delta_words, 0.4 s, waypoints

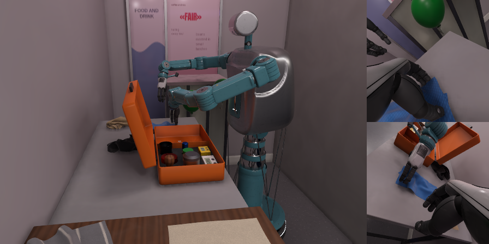R -133 412 1718, 0 100 0, -21 0 -98, 34, tips 15 22 125, 21 71 126, 4 72 125. L -50 511 1540, 0 100 0, 21 0 -98, 63, tips 15 -8 124, 21 -86 125, 4 -85 126. Base. Camera 1340, 0 31 95, 100 0 0

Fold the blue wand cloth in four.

Rt500499499i500501501m500500500 L right 2 down 12 away 7 close 1t500500500i500500500m500500500 B500500500
